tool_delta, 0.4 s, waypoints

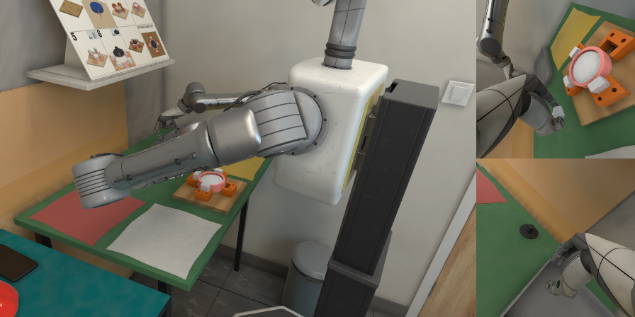R -241 608 1313, 0 100 -1, -100 0 10, 40, tips 14 23 134, 26 79 135, 6 79 135, -11 43 72. L -145 599 1018, -44 89 3, -13 -3 -99, 10, tips 15 -32 134, 16 -67 135, 7 -48 70, -11 -46 62. Base. Camera 696, 5 46 89, 100 -10 0

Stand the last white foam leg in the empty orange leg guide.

R500500500t500501500i500500500m500500500r500500500 L522492469501530506490t500490498i501510498m500500499r500499499 B500500500
